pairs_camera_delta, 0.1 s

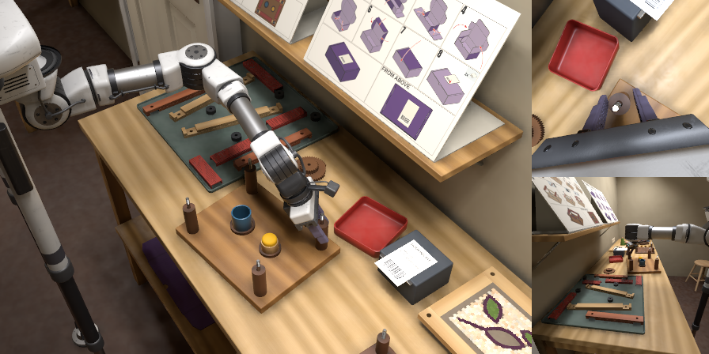R 130 120 1484, 46 65 60, -8 70 -71, 44. Base. Camera 2018, -4 -71 -70

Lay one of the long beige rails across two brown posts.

position x=-2 y=-24 z=-22 | base forward=+0 left=+0 turn_left=+0.0
